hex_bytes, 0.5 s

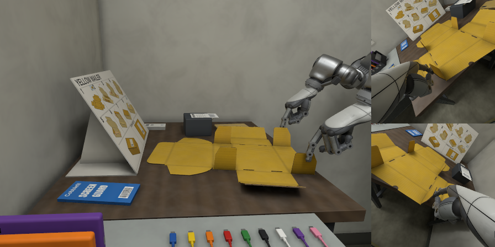R 429 247 892, 17 98 -6, -98 17 11, 0, tips 27 86 102, 32 119 131, 5 44 70, -11 41 64. L 394 246 592, 18 98 2, 98 -18 -11, 0, tips 27 -85 102, 32 -119 131, 5 -44 70, -11 -41 64. Base. Camera 315, 0 26 97, 100 -1 0

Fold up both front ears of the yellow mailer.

A8C8168DF7939677D0FFF8008008007FB7FA80D800800800800800800A857EB8DB87395682EFFF8008008008067FC80B800800800800800800800800800
